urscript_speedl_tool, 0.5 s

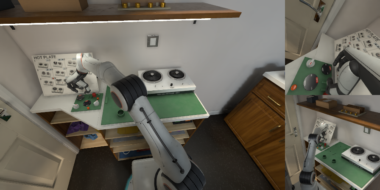R -449 570 576, 2 100 2, -98 2 22, 33, tips 22 28 161, 22 104 162, 9 62 105, -14 57 94, -30 55 85. Base. Head -7 46. Camera 631, 0 72 70, 100 0 0

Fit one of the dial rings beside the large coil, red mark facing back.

speedl(in_tool([0.022, 0.036, 0.047, 0.00, 0.02, 0.00]), a=5)
rq_move(193)
set_thumb([0.000, 0.000, 0.000])
set_index([0.000, 0.000, 0.000])
set_middle([0.000, 0.000, 0.000])
set_ring([0.000, 0.000, 0.000])
set_little([0.000, 0.000, 0.000])
set_base([0.000, 0.000, 0.000])
set_head([0.00, 0.00])
